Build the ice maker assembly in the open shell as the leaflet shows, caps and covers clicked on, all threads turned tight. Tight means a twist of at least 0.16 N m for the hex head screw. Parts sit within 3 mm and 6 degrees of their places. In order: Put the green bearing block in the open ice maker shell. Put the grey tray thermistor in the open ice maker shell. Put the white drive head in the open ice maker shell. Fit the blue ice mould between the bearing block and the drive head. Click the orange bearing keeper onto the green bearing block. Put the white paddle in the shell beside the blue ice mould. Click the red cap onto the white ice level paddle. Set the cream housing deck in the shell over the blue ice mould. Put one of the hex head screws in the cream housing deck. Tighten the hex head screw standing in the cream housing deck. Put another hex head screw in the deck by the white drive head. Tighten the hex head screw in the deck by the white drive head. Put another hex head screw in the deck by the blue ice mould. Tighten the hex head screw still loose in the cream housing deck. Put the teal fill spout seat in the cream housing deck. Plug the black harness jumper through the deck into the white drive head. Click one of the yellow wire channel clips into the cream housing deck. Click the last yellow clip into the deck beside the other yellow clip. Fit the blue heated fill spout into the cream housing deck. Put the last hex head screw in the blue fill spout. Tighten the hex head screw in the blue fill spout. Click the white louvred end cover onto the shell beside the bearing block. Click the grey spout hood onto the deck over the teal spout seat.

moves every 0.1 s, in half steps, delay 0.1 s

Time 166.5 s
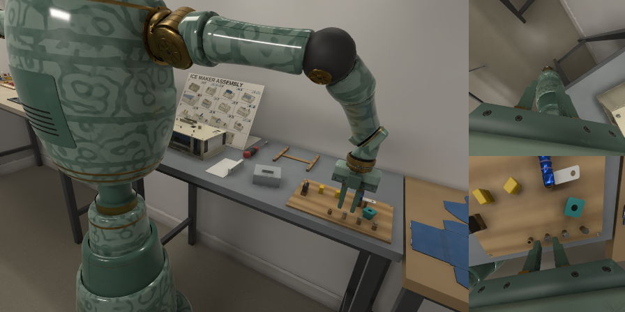C526 R590607408500600500587500450022e544507375 L364580536500600500599500513038e300509508

R501516501
R501518501
R503514500
R500508500
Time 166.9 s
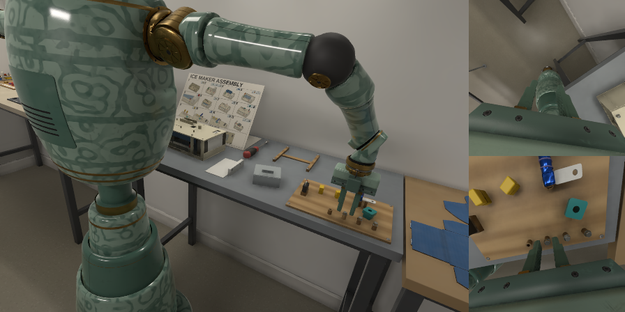C526 R590610408500600500586500450022e544509376 L364580536500600500599500513038e300509508

hold
R499500499
R500500497501498499488
hold
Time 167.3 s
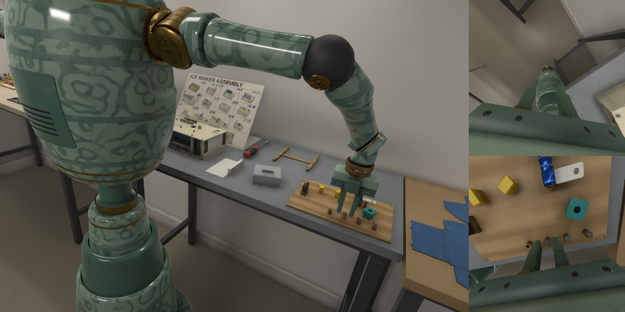C526 R590610408500600501587500450010e544509376 L364580536500600500599500513038e300509508

R500498500500500500500
hold
R499500501
R500506500
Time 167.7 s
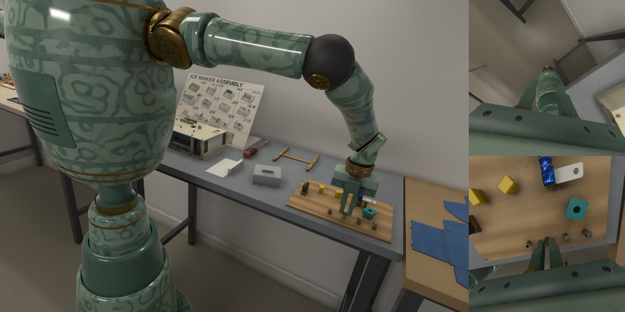C526 R590610408500600501587500450010e544509376 L364580536500600500599500513038e300509508

R500510500
hold
hold
R500508500500500500490
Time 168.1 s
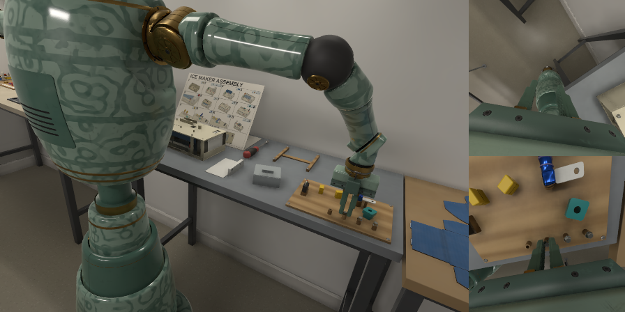C526 R590611408500600501587500450010e544510377 L364580536500600500599500513038e300509508

hold
hold
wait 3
R500494500
R499478501500498500500
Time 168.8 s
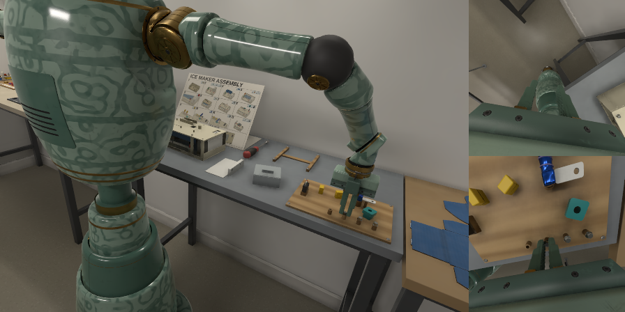C526 R590610408500600501587500450009e544509377 L364580536500600500599500513038e300509508

R490452507500488500500
R475434518500474500500
R450434536500446500500
R428448554499420501500e486470479
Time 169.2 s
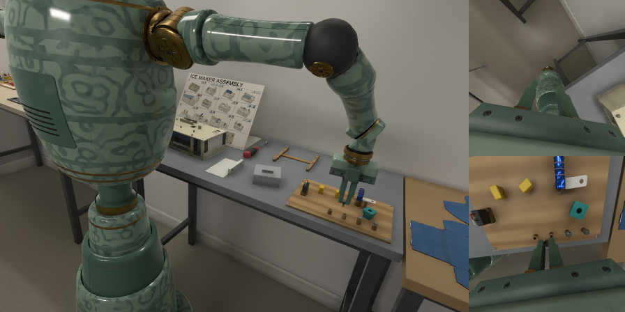C526 R583598414501600500597499476009e542501373 L364580536500600500599500513038e300509508

R413460567500402503500e490484485
R407468572500394503500
R402474573500390500500
R401478575501390501500
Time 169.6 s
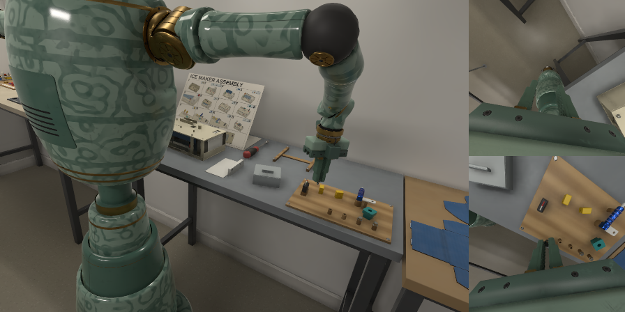C526 R563591428501600500587499550009e541498371 L364580536500600500599500513038e300509508

R401480575500390503500
R402484573499392501500
R401486575500392500500
R401488575501392501500
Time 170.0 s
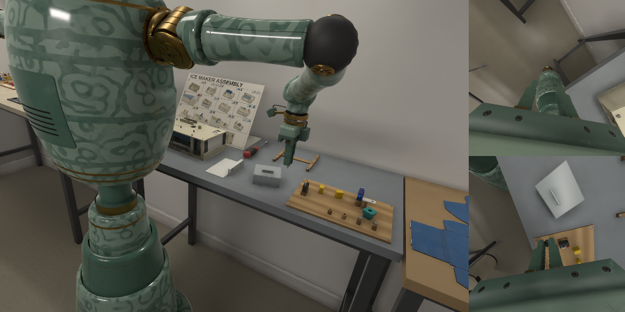C526 R543588444501600500525500597009e544505376 L364580536500600500599500513038e300509508

R402488573500390503500
R402490573499390501500
R402494573500392500500e519576586
R404494575501392501500e511574600
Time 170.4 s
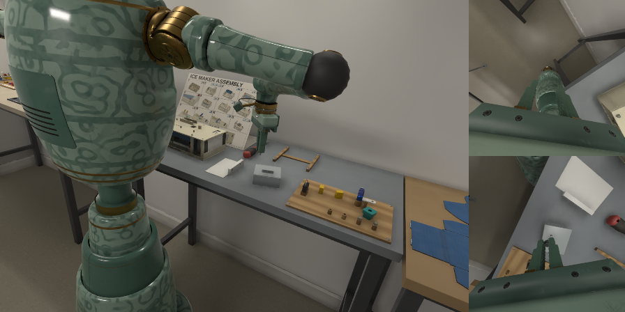C526 R522587459501600500448501586009e548520390 L364580536500600500599500513038e300509508

R402494573501392501500
R401496572501392501500
R401500572500392500500
R404500572500394500500
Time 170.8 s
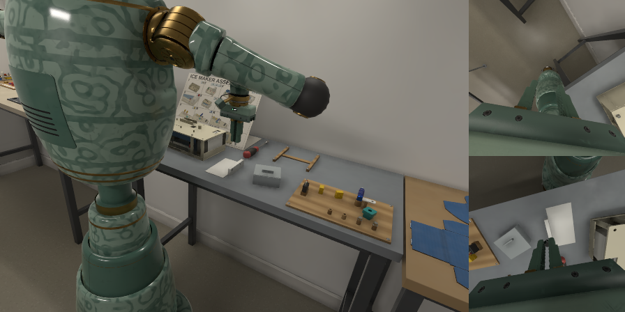C526 R505586472500600500406500533009e547535414 L364580536500600500599500513038e300509508

R409502569500400500500
R416504561500408503500
R427508552500418503500
R437508545501430501500
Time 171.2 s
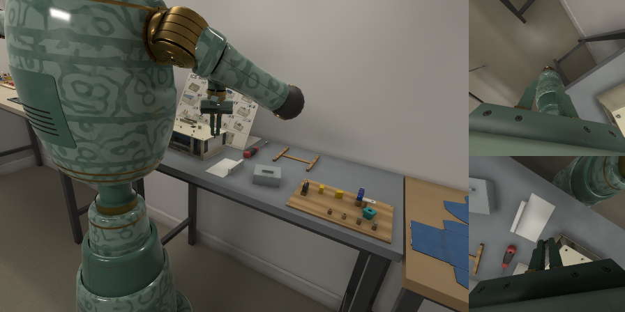C526 R487587485500600499406500466009e539543436 L364580537500600500599500513038e300509508

R449510537503444500500e459530550
R460512528500456500500e465528535
R475514518500472500500
R486512509500484500500
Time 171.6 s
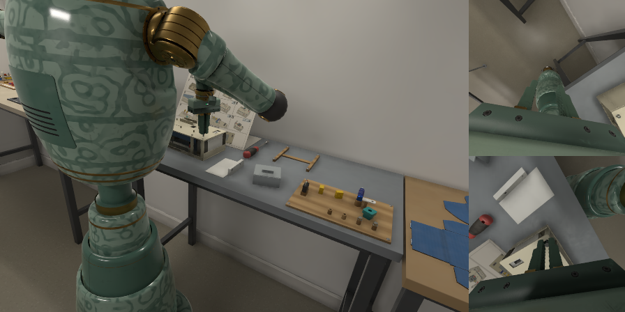C526 R478590492500600500423500436009e531548445 L364580537500600500599500513038e300509508

R494508503
hold
hold
hold
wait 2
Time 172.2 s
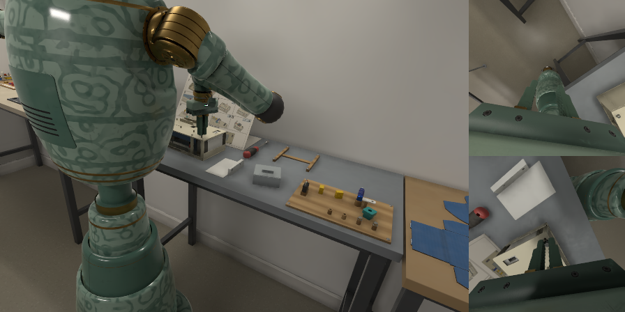C526 R478591492500600500424500435009e530549445 L364580537500600500599500513038e300509508

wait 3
R503504503
R506510503501498501500
R506514503
R503514500
R500510500
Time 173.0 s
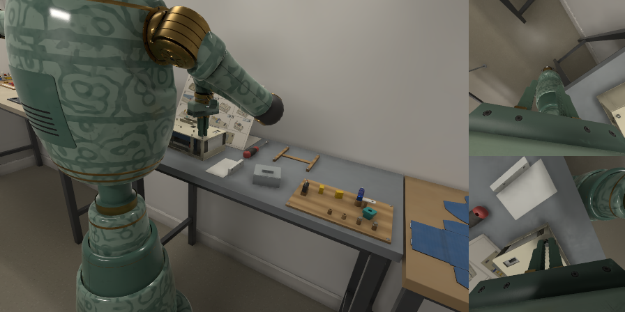C526 R479593493499600500424499435009e530551443 L364580536500600500599500513038e300509508

hold
hold
hold
R500502500500548500500
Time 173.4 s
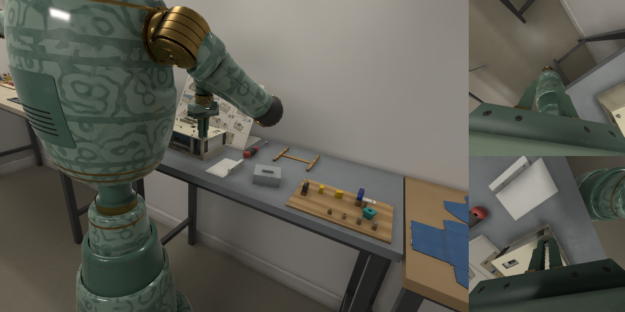C526 R479594493500600500424500435009e530551443 L364580536500600500599500513038e300509508

R500502500500598500500
R500502500500620500500e507486507
R500502500500622500500
R500502500500622500500
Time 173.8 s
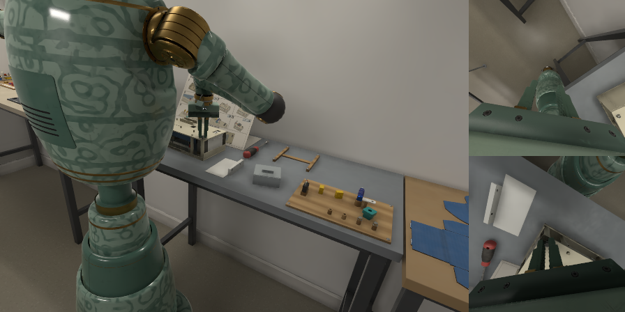C526 R479594493500600500400500505009e532548444 L364580536500600500599500513038e300509508

R501502501500622500500e506486505
R501502501500622500500
R503502500500622500500
R503502500500622500500e506486505
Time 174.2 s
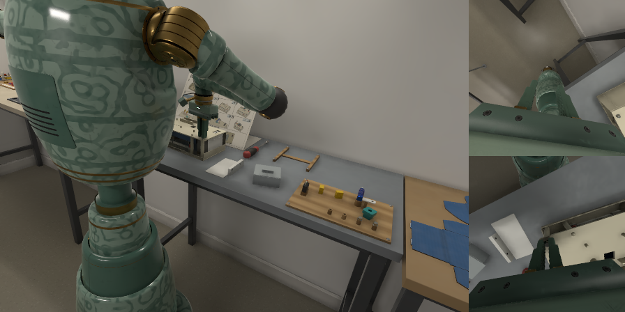C526 R478594493499600501448499585009e533544446 L364580536500600500599500513038e300509508

R503502500499622499500
R503502500499622499500
R504502498500622500500e504488504
R504500498500622500500
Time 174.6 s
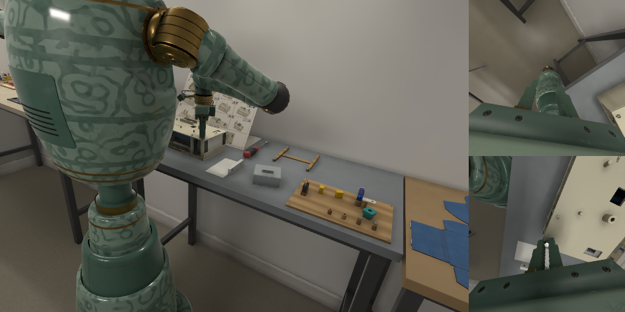C526 R478594493500600500521500598009e534541447 L364580536500600500599500513038e300509508

R504500498500622500500
R503500497500622500500e504488504
R503500497500622500500
R503500497499622499500
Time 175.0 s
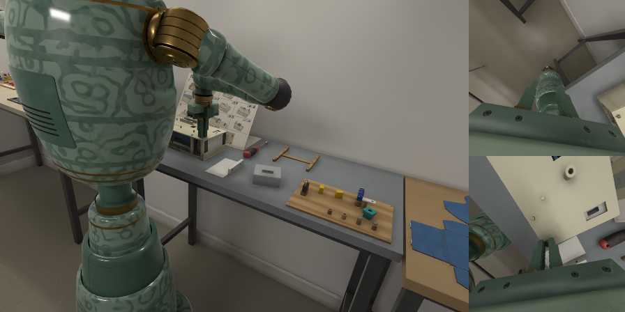C526 R478594493500600501593500537009e535539448 L364580537500600500599500513038e300509508

R503500497499622499500
R503500497500622500500e503490503
R503500497500624500500
R501500496500622500500
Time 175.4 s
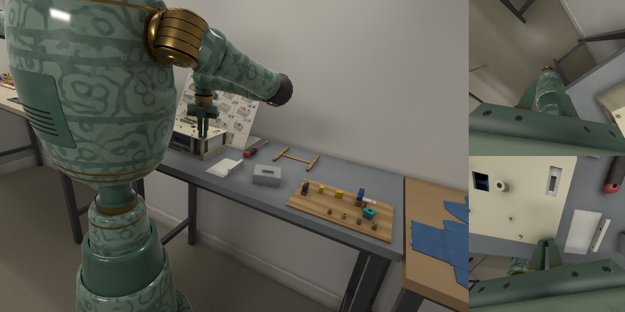C526 R479594493500600500588500453009e536536449 L364580537500600500599500513038e300509508

R501500496500614500500
R501500496500574500500
R501500496499530499500
hold
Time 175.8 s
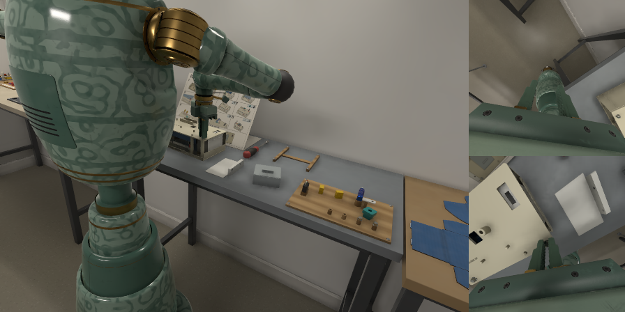C526 R479594493500600501560501420009e537534450 L364580537500600500599500513038e300509508

hold
R500500497500500500510
hold
hold
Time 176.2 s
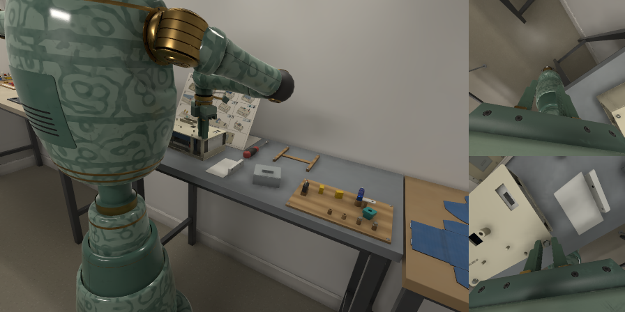C526 R479594493500600501560501420019e537534450 L364580536500600500599500513038e300509508

hold
R500500500500492500500
R500500500500452500500e497510494
R501498499500408500500
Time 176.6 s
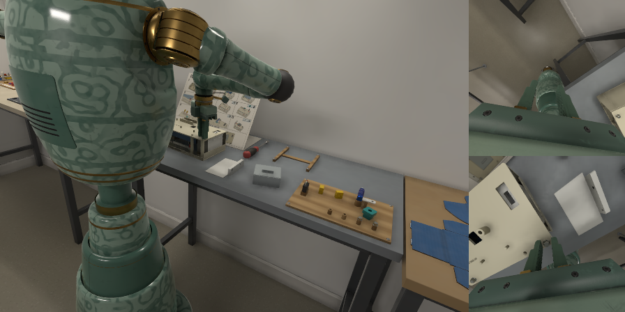C526 R479594493500600500576500435019e536534450 L364580537500600500599500513038e300509508

R501498499500384500500
R499500499499380499500e496516496
R500500500500378500500
R500500500500378500500
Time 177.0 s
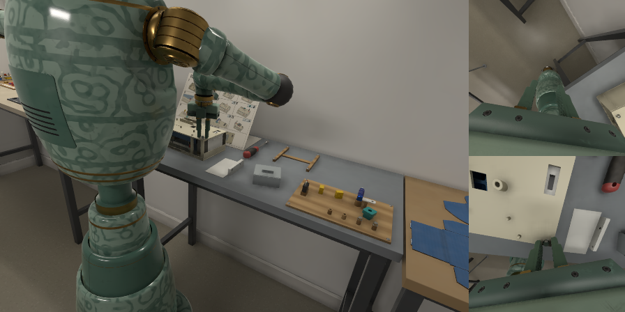C526 R479594493499600500599501516019e536537448 L364580537500600500599500513038e300509508

R500498500500378500500
R499498499500378500500e494516497
R500500500500380500500
R500500500501380499500
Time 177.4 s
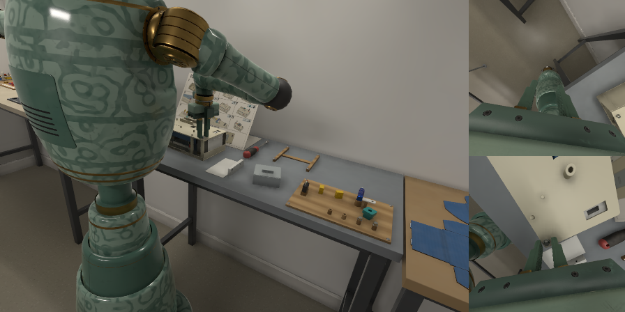C526 R479594493499600500551500586019e535540447 L364580537500600500599500513038e300509508

R500498500501378499500e494514495
R499498499500378500500
R499500499500380500500
R500500500500380500500e493516493
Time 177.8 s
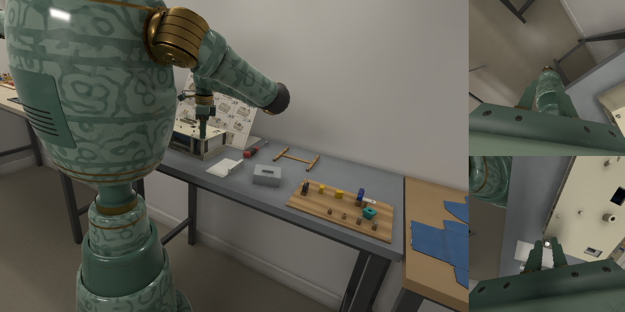C526 R479594493499600500478500597019e534543446 L364580536500600500599500513038e300509508

R500500500500378500500
R500500500501378499500
R500500500501378499500e493518493
R500498500500378500500
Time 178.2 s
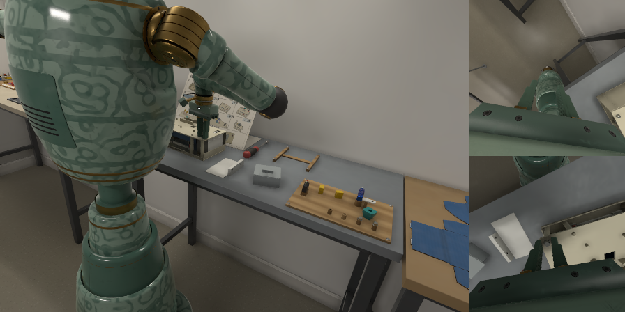C526 R479594493500600500406500535019e532546445 L364580536500600500599500513038e300509508

R500498497500378500500
R500498500500380500500e491518492
R500500500500380500500
R500500500500378500500
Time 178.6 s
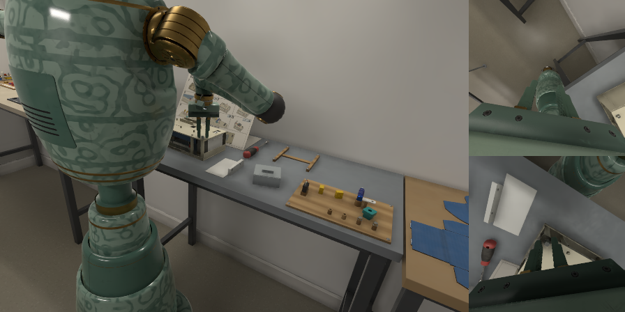C526 R479593493500600500408500461019e530550444 L364580536500600500599500513038e300509508

R499500499500378500500
R500498500500386500481e488520492
R500500500500428500500
R500500500501472501500
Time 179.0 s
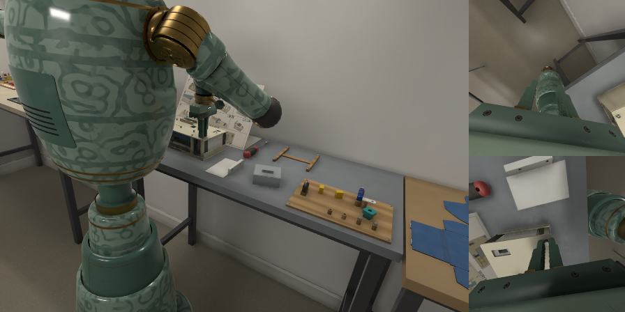C526 R479593493500600500460500408009e528553443 L364580536500600500599500513038e300509508

hold
R500500500500508500500
R500500500500550500500
R500500500500594500500
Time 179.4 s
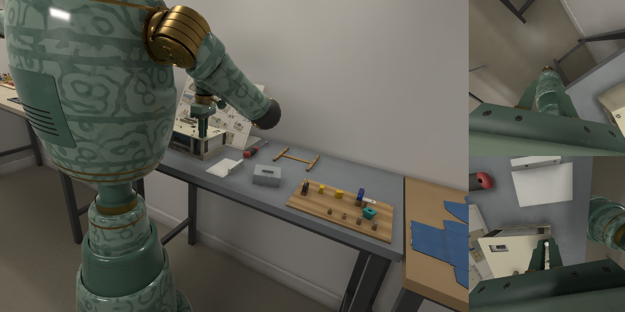C526 R479593493499600501441500420009e529552443 L364580536500600500599500513038e300509508

R501500499500616500500
R501500499500620500500e510484507
R501500499500620500500
R501500499500622500500
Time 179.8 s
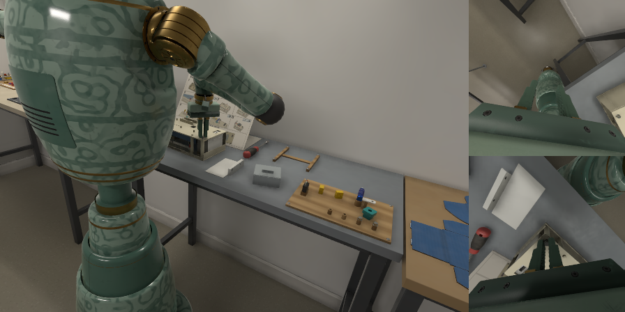C526 R479594493499600501402500482009e531549444 L364580537500600500599500513038e300509508

R501500499500622500500e507486507
R501500499499620501500
R501500499499620501500
R501500499500622500500e505486507
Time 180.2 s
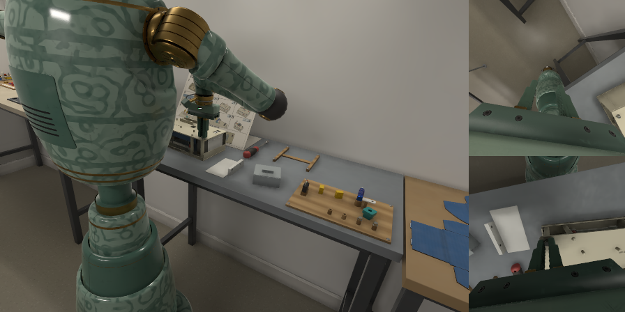C526 R479594493499600501423499564009e533545445 L364580537500600500599500513038e300509508

R501500499499622499500
R501500499500622500500
R501500499500620500500
R501500499499620501500e503488503
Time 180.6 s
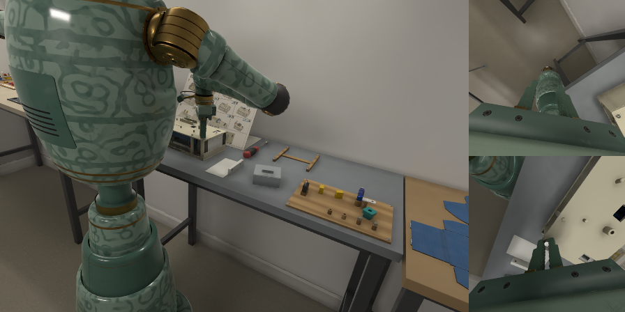C526 R479594493500600501510499600009e534542447 L364580537500600500599500513038e300509508

R501500499499622501500
R501500499500622500500
R501500499500622500500
R501500499499622501500e503490506
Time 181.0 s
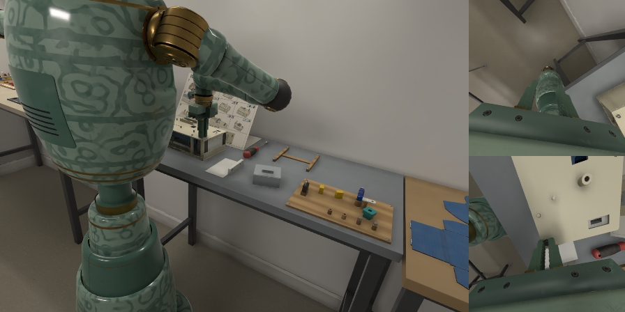C526 R479594493500600501576500565009e535539448 L364580537500600500599500513038e300509508

R501500499499622501500
R501500499500620500500
R501500499500620500500
R501500499500622500500e503492503
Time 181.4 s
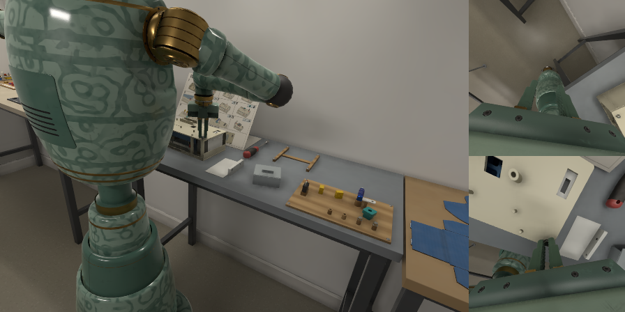C526 R479594493500600501596500473009e536536449 L364580537500600500599500513038e300509508

R501500499500622500500
R501500499500614500500
R501500499500572500500
R501500499500528500500
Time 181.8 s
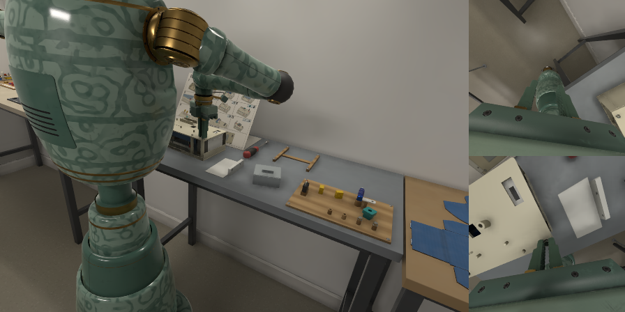C526 R479594493500600500560500420009e536534450 L364580537500600500599500513038e300509508

hold
hold
R501500499500500500510
hold
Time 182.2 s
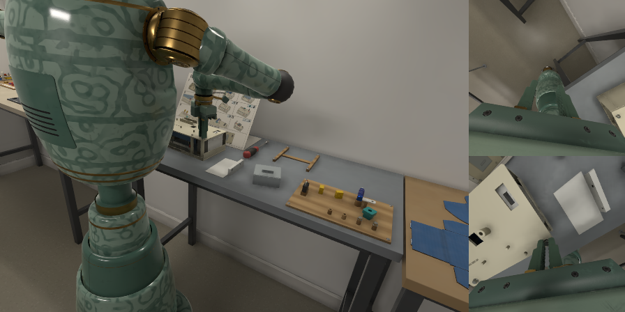C526 R479594493500600500559500420019e536534450 L364580537500600500599500513038e300509508

hold
hold
R500500500500490500500
R500500500500450500500
